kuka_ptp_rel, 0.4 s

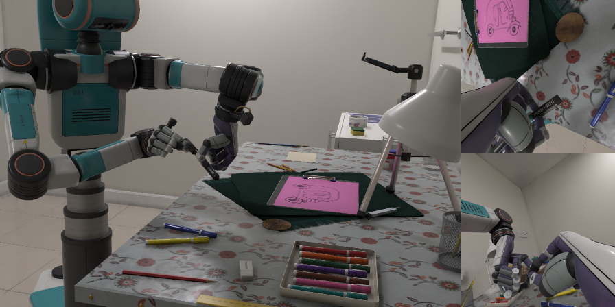R joints 56 9 -87 114 -54 -100 128, 505 118 907, 87 44 -21, 47 -66 58, 0, tips 15 38 121, 15 64 122, 7 33 70, -8 28 64, -17 31 57. L joints 97 31 -82 71 105 -108 138, 576 123 870, -24 -67 -71, 31 -74 60, 0, tips 18 -35 104, 19 -59 104, 7 -32 70, -8 -29 64, -17 -31 57. Torso joints 263. Camera 1583 -411 1167, -83 50 -22, 51 86 4

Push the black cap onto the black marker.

R: PTP_REL {A1 -0.11, A2 -0.31, A3 -0.02, A4 -0.96, A5 -0.03, A6 0.53, A7 0.56}
R: GRIP(0.4)
L: PTP_REL {A1 0.01, A2 0.12, A3 0.03, A4 -0.02, A5 -0.02, A6 -0.03, A7 0.00}
